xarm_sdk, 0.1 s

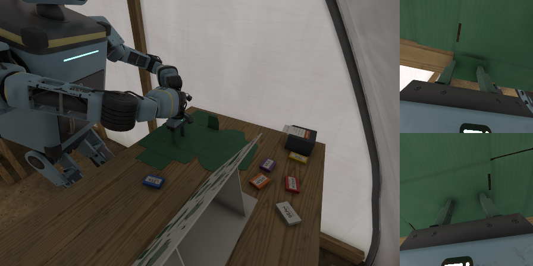R 433 117 15, 0 0 -100, -33 -94 0, 60. L 371 294 24, 1 0 -100, -35 -94 0, 50. Base. Camera 654 -601 544, -13 82 -56, 99 17 1
right.set_servo_cartesian([432.8, 117.0, 14.8, -179.9, 0.1, -19.3])
right.set_gripper_position(464)
left.set_servo_cartesian([371.1, 293.7, 23.6, 179.9, -0.4, -20.2])
left.set_gripper_position(385)
base.move(0.0, 0.0, 0.0)

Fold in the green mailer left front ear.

right.set_servo_cartesian([433.1, 114.7, 1.9, -179.8, 0.2, -19.5])
right.set_gripper_position(465)
left.set_servo_cartesian([372.0, 293.5, 17.7, 179.9, -0.2, -20.3])
left.set_gripper_position(389)
base.move(-0.1, 0.1, 0.0)
